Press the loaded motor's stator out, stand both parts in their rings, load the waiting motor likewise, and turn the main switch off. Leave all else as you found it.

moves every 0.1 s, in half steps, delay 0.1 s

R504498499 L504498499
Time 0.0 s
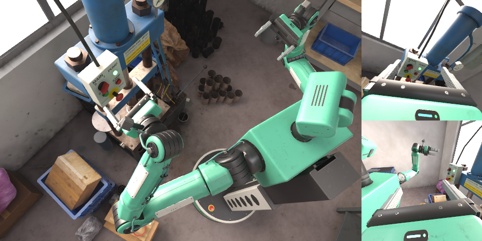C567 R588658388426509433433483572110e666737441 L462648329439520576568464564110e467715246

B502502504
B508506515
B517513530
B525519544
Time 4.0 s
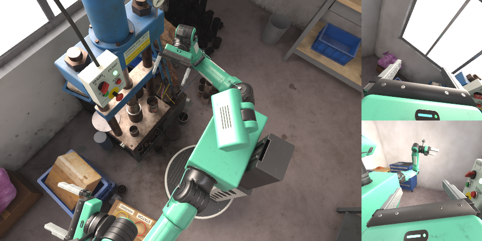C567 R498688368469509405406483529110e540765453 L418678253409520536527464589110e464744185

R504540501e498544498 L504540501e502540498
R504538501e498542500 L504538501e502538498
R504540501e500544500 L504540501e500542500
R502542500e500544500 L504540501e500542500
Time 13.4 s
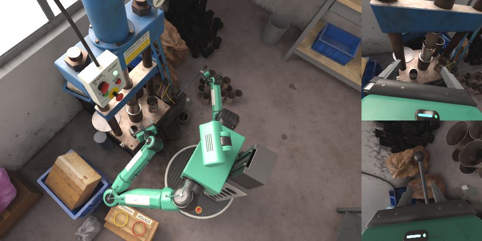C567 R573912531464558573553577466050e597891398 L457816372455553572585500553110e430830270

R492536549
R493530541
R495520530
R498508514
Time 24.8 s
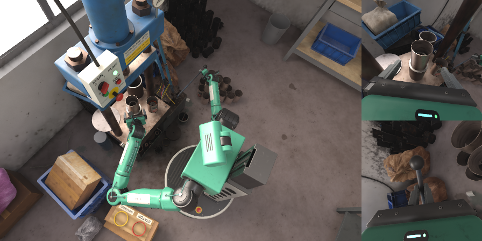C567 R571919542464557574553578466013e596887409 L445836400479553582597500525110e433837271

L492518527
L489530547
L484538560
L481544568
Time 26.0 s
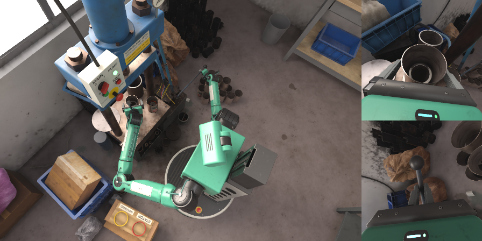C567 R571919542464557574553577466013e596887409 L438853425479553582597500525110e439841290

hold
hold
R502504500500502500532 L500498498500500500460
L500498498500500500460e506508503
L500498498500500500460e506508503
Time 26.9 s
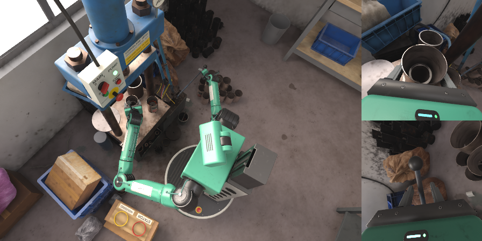C567 R571920542464557574553577466045e596888409 L438853425479554582597500525084e439842290

R517454446503492494500 L502424498
R513440433508486489500 L503408496
R498440435513480484500 L506414491500500500500
R484446445516476478500 L509434481
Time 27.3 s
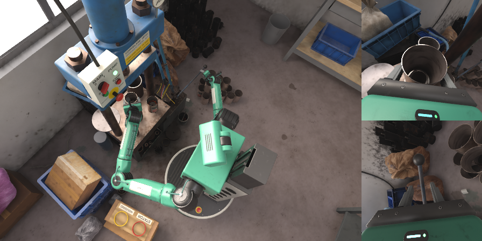C567 R574912532463557573558576470045e601890400 L438840425479553582597500525084e436835291

R477454456516474476500 L516460462
R474458459516474476500 L525478441e492508462
R474458461516474476500 L535496418e495522443
R474458461516472476500 L542504403
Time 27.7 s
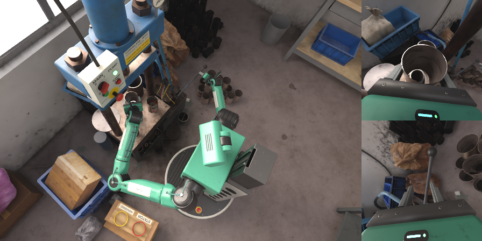C567 R570902522459555573574567490045e610890392 L441831418479553582597500525084e434832287

R475458464516472476500 L543510393
R475460464516472476500 L541516393
R474462461516474476500 L535530394
R472460461518474476500 L526544397500498500500e516534401
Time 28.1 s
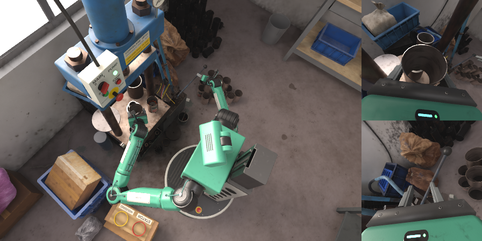C567 R565894514455554571584552513045e619887390 L449833397478553582597500525084e433836270

R470458459518472478500 L513558403e523536394
R468458459516470478500 L504570410500498500500e529532391
R466458456515470480500 L495578418
R463456454515470480500 L490584423500498498500
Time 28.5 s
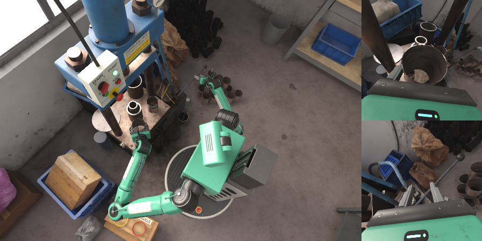C567 R557885505450554568586532539045e631882391 L453847375477553582596500527084e439844243

R459456451515468482500 L487586425500496498500
R457456449515468484500 L488584423500496500500
R454456446512466486500 L488580421500494500500
R450454444512466488500 L486578419500490500500
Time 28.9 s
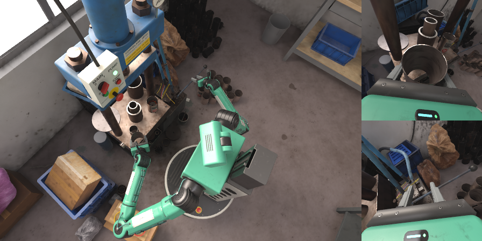C567 R550877496443553562580518558045e637878393 L450863361476553581596500529084e446846226

R446454443512464488500 L487576417500486500500
R443452440511462492500 L487572413500482500500e563504419
R437452435507462493500e522464552 L488566407500476500500
R436454433507462495500e513464557 L489560403500470500500
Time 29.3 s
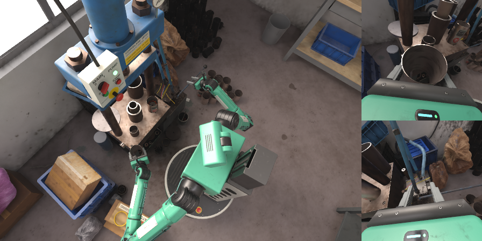C567 R539867483433554551563505577045e643872401 L448880343468553579593500537084e458846208

R432452433505460497500 L491556399500466500500
R430454430504460501500 L491552399500464500500
R428454428502460502500 L491544399500460500500
R428454428500460502500 L491538401500458500500
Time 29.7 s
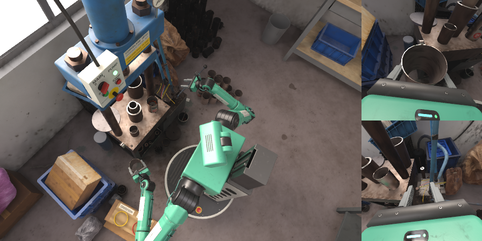C567 R524858469422554533539500592045e643865413 L446892322451553569582500557084e473845193

R430452430500460502500 L493534404500458500500
R434454433499462504500 L493532406500460500500
R441460438499466504500 L495532406500460500500
R450466448500472502500 L495532406500460500500
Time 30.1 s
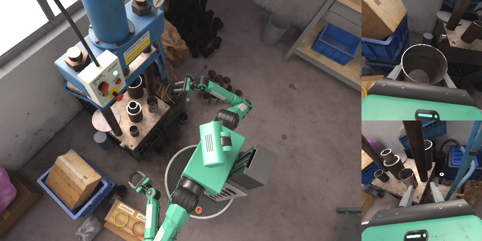C567 R510848454416553510512500599045e637860428 L445900302434553553562500578084e483842185

R463474462502480502500 L495528416500464500500
R477482476500486502500 L497522431500470500500
R492490489 L498516449500476502500
L499510465500484502500
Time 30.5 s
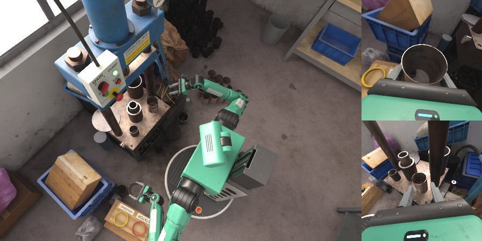C567 R501843445414552496495500600045e631856438 L444907283422553533539500592084e490839180

L501504482500492500500
hold
hold
R500498500
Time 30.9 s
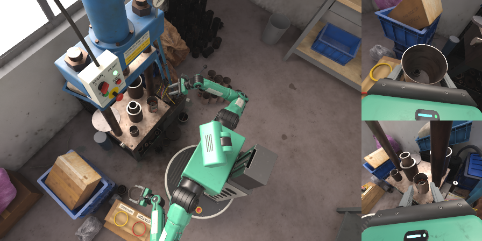C567 R501843445414552496495501600045e631856437 L444908280420553529534500594084e491839180

hold
hold
hold
L500498502
hold
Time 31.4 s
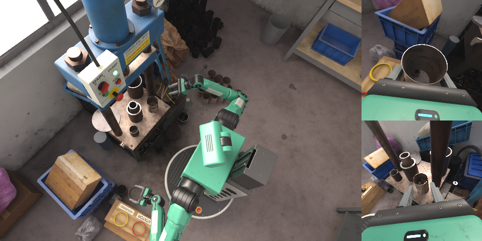C567 R501843445414552496495501600045e631856438 L444908280420553529534500594084e491839180

hold
hold
R485502492502500500540 L492502487
R466504483502502500540 L480510471
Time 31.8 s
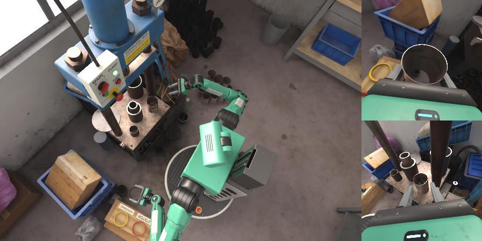C567 R501843445414552496495500600045e631856438 L444908280421553529534500594084e491840180

R444506471500504498540 L467518452
R427510462498504498526 L459524439
R415512458500504498500 L453528428
R412512456500506498500 L447530423
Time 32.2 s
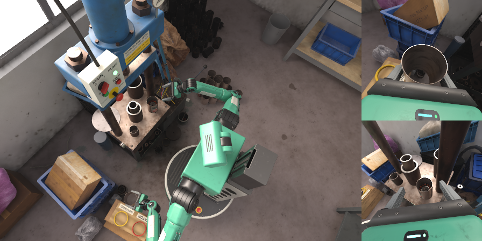C567 R485845437415553498498500600095e614860442 L435914267421553529535500594084e487829177

R410510455500506498500 L447530423
R410512455498506498500 L445528425
R412512456498506498500 L449528425
R416512456500504498500 L452528430500498502500
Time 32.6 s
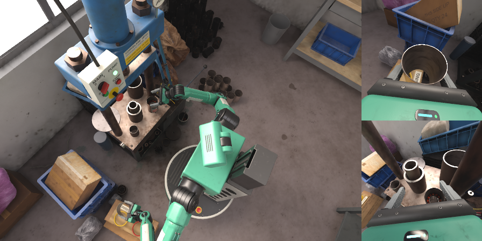C567 R468848429416555501502500600095e595867441 L425920253421553530535500594084e484823176

R429510463500504498500 L459522439
R442506471500504498500 L465516450
R459504479 L475510464
R472502487500502500500 L486506475
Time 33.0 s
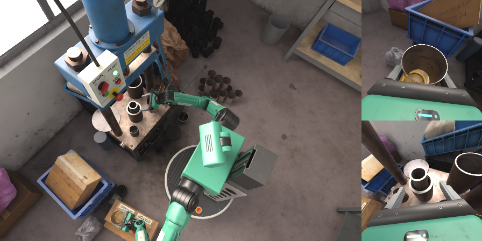C567 R453850421417556504505500600095e576872435 L416925241420553529534500594084e483821176

R489502494 L494500489
hold
L502496500
hold
hold
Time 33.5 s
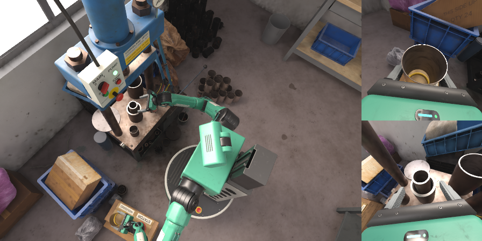C567 R450850420417556504505500600095e571872434 L415926239420553529534500594084e483821176

hold
hold
R504498503
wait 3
R490510500 L506510501
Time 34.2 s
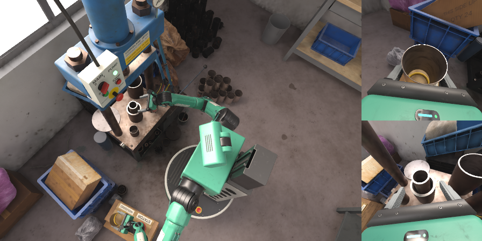C567 R451850420417556504505500600095e572872434 L415926239420553529534500594084e483821176

R475520502 L510526502
R457530501 L512536500
R447538502 L508534499
R447540502 L504528501
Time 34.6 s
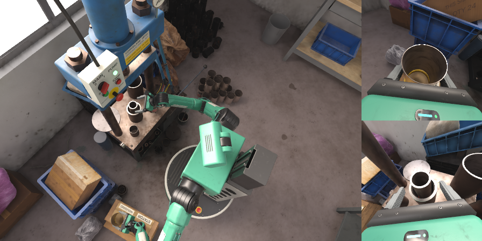C567 R442857420417556504505500600095e567873431 L417933239420553529534500594084e487828177

R455534503 L502522500
R467524501 L502518500
R480514501 L502514500
R492506501 L502506500
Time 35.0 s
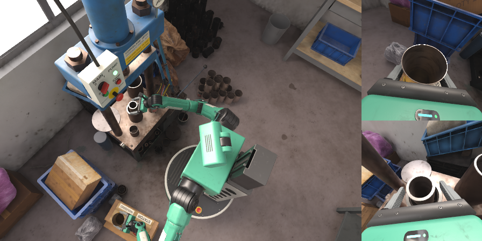C567 R434863421417556504505500600095e563874428 L417939239420553529534500594084e489833178

hold
R502498500
L500498500
hold
hold
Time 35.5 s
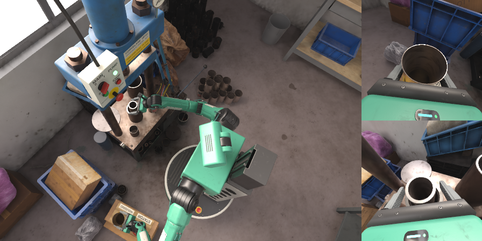C567 R434863421417556505505500600095e562874428 L417939239420553529534500594084e489834178

R500498500500500500460 L500498500502500500527
R500498500500500500460
R502498500500500500460
R502498500500500500460
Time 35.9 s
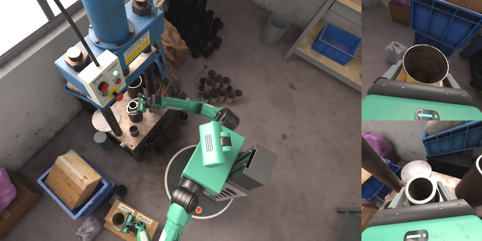C567 R434863421417556505505500600071e562874428 L417939238420553529534500594109e489834178

R502498500500500500490
R502498498500500500490 L502498500
R502492500500500500490 L504488499
R502482500 L509468497
R502472500 L513442496
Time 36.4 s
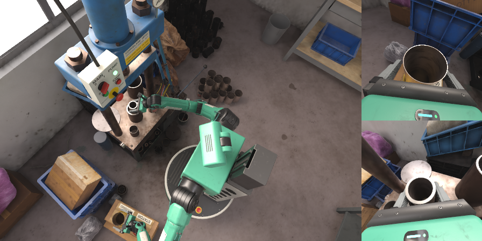C567 R434863421417556505505500600063e562874428 L417938238420553529534500594110e489833178

R502460500 L519418493
R504452499 L522410499498502500500
R506440501 L522416514498506500500
R506436501 L522430538500512502500
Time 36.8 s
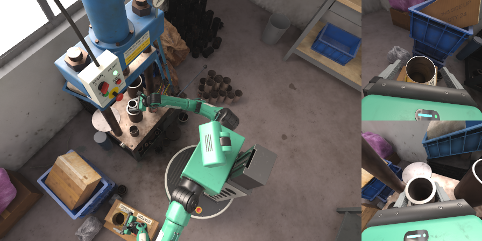C567 R434857421418557504505500600063e560872430 L421921239421554530535500594110e482816175

R504436501 L526444565502518502500
R502442500 L529454588502522500500
R502446500 L529456600500524500500
R504450501 L530456606500528500500
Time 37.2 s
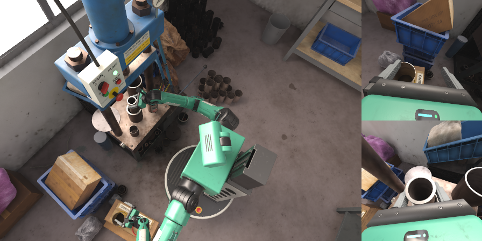C567 R434845421418557504505500600063e555868432 L426910253425553540547500588110e477807176

R506452501e482490501 L532456608500528500500
R508460503e488494500 L532458606500528500500
R512468504500502502500e495494505 L532458604502528500500
R517474509500504502500 L532456604502528500500
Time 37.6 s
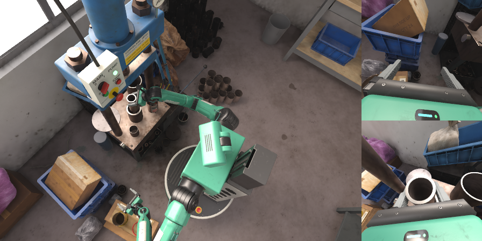C567 R435838421418556504505500600063e551866433 L432902276435554554564500577110e478811176

R522478512500504502500 L532456606500528502500
R528482517500504502500 L532456606500528502500
R533488519500506500500 L534456605500528500500
R541490523502508500500 L535456603500528500500
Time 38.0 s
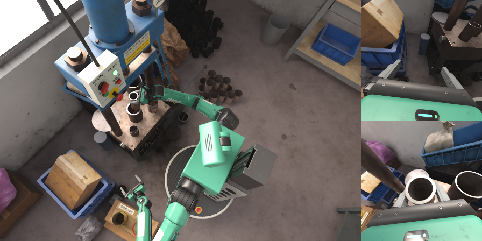C567 R439835424417556507509501600063e553865435 L438893298446553565577500563110e477821179

R545490525502510502500 L535458603500530500500
R548492528500510502500 L533458602500528500500
R550494528500510500500 L531460602500526500500
R550492528500510500500 L528462604500524500500
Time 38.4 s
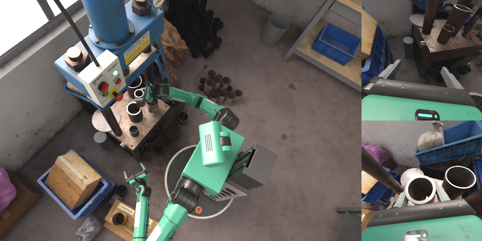C567 R448835430418556513516500599063e560866437 L444885320460553575588500547110e470832188

R548492528500510500500 L524464605500522500500
R547492526500508502500 L520466606500520500500
R547494526502508502500 L516468606500518500500
R541496523502508500500 L512472607500516500500
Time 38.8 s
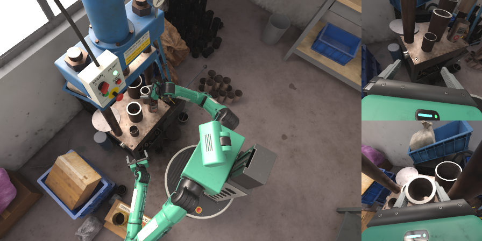C567 R459835436419556519523500597063e571866440 L449877346473553580595500532110e456845210

R534500517500506500500 L506474606500512500500
R526504512500506500500 L501476608502510500500e462534611
R523506510 L497480607502508502500e470530613
R519506507500504502500 L491482608e474522615
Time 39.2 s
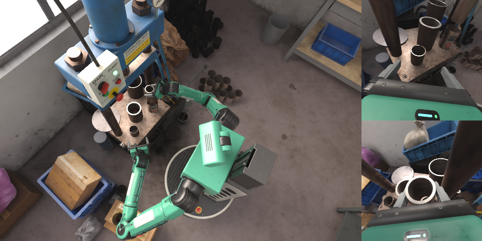C567 R464837440420556522527500596063e577867441 L449873369480553582597500524110e447852233

R514506504500502502500 L487484607e478514614
R508508501 L485488607e482510613
R504506499 L482490604500498500500e489506610
R504504499 L481488596e494502600
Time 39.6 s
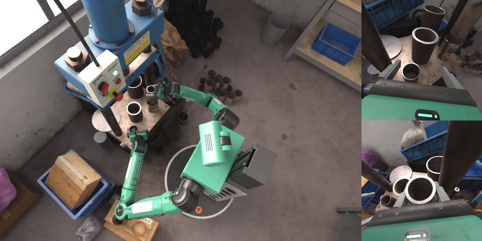C567 R466841441420556523528500596063e581869440 L445871393480553582597500524110e443854256

L483490582500498500500
L486492563
L491494543502498500500
L496494524
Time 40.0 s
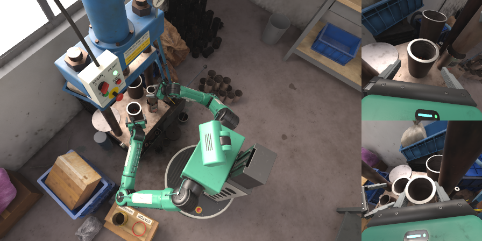C567 R466841441420556523528500596063e581869439 L442869406479554582597500525110e442853269

hold
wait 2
L500498498
hold
R501490494
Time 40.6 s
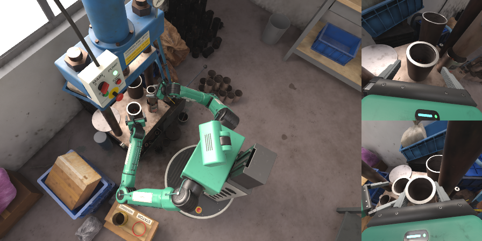C567 R466841441420556523528500596063e581869439 L442869409479553582597500525110e443853272

hold
R501490494
hold
hold
R502510498 L498506510
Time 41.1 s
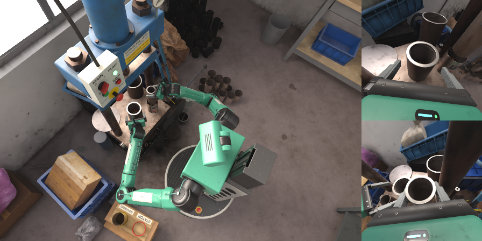C567 R465841441420556523528500596063e581869439 L442869409479553582597500525110e443853272

R504530499 L494516525
R504548499 L489526543
R505550497 L486532552
R503548496e522522475 L488532553
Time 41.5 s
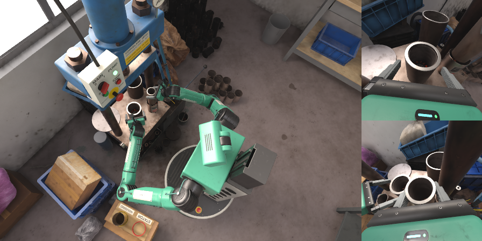C567 R465849441420556523528500596063e587872436 L440874415479553582597500525110e444854280

R503540496e518518478 L489528545
R503528496 L493520533
R505516495 L495512521
R503502496
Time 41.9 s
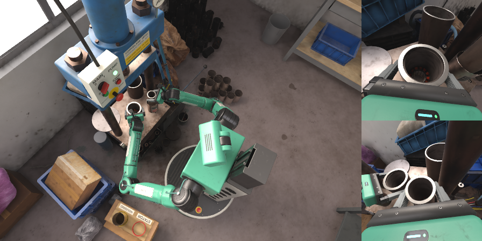C567 R465858441420556523528500596063e590875432 L438880424479553582597500525110e446854286

hold
L500496498
hold
R502498498500500500515
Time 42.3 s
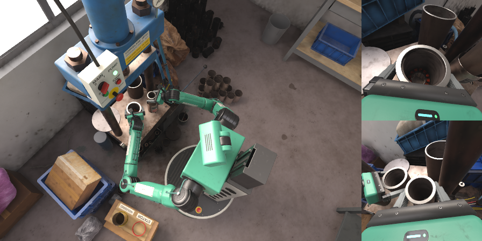C567 R465860441420556523528500596063e590875432 L438881425479553582597500525110e446854287

hold
hold
hold
R500498498
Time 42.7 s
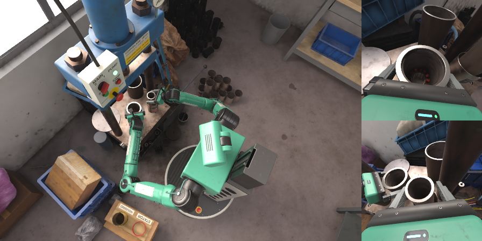C567 R466859441420556523528501596078e590875432 L438880425479553582597500525110e446854287

R503480496
R505458497
R507440497
R505430495500498498500
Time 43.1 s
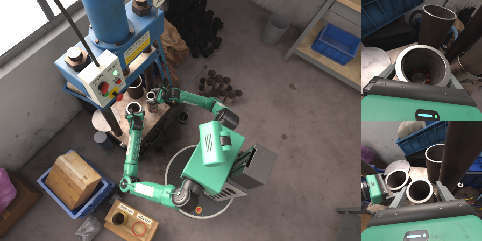C567 R466854441420556523528501596078e589874433 L438881425479553582597500525110e446854287

R495442491501494492500
R481460489502486486500
R468484487503480480500
R460498484504476476500
